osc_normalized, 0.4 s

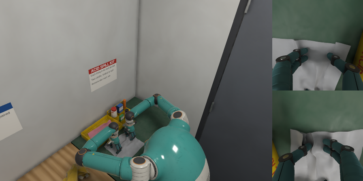R 412 -109 17, -1 0 -100, -100 0 1, 30, tips 0 -25 145, 12 21 146, -12 22 146. L 425 57 18, -1 1 -100, 100 -2 -1, 51, tips 0 34 146, 12 -34 147, -12 -34 147. Base. Camera -188 652 1117, 49 -68 -55, -80 -60 3

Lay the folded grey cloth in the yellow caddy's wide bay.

[0.000, 0.000, 0.000, 0.000, 0.000, 0.000, 0.52, 0.000, 0.000, 0.000, 0.000, 0.000, 0.000, 0.000, 0.000, 0.000, -0.072, 0.004, 0.043, 0.000, 0.000, 0.000, 0.26, 0.000, -0.010, -0.007, 0.000, 0.023, -0.005, 0.000, 0.018, -0.007, 0.000, 0.000, 0.000]
